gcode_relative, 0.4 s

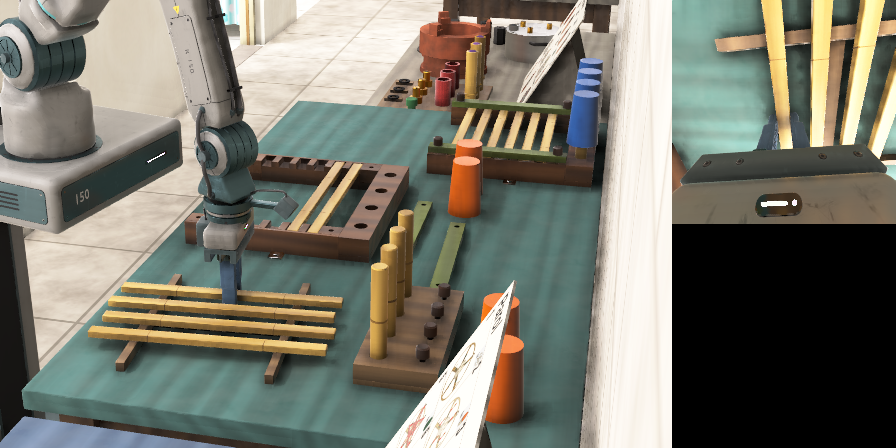R 462 -102 803, 0 0 -100, 30 -95 0, 17. Base. Camera 1252 -1343 1542, -41 82 -40, 89 45 0

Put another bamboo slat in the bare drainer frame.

G91 G1 X-7.4 Y30.7 Z57.0 A-0.3 B0.2 C7.3 S0.0
